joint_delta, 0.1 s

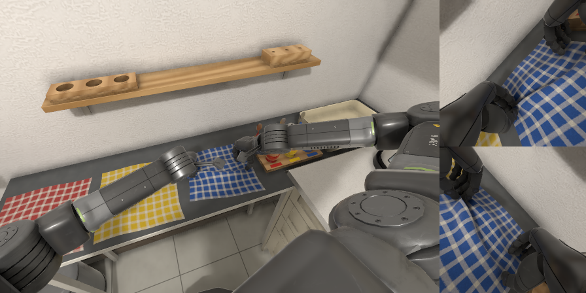R joints 50 84 -78 119 37 -43 60, 391 -377 15, 1 -1 -100, 100 -1 1, 37, tips 15 21 124, 21 70 125, 4 75 125, -13 68 122, -28 71 110. L joints 66 -6 -90 78 34 -67 61, 440 -197 14, 1 0 -100, -86 50 -1, 0, tips 17 -52 119, 21 -65 125, 4 -58 125, -13 -58 122, -27 -60 109. Torso joints 382. Base. Head -34 46. Camera 58 -49 574, 57 -39 -72, -57 -82 0

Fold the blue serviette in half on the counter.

R498498497497500501499463t502532490i499478494m500489498r500496500l501496500 L500500500498500501500500t502482490i499514495m500509496r500500500l500500500 B500500500 E499499
